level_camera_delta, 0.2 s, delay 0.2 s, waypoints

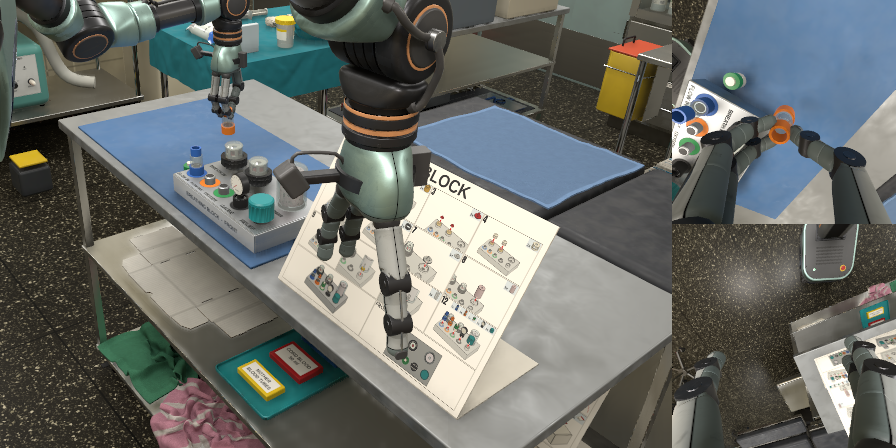R 47 374 523, 0 100 0, -34 0 94, 126, tips 0 -75 146, 12 74 147, -12 74 147. L -200 591 1469, 0 100 0, 36 0 93, 11, tips 0 12 144, 12 -16 146, -12 -14 146. Base. Camera 736, 3 51 86, 100 -6 0

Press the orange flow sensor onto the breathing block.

R500500500500500500500t500500500i500500500m500500500 L501501501499501499490t500480490i500519492m500518492 B480465500
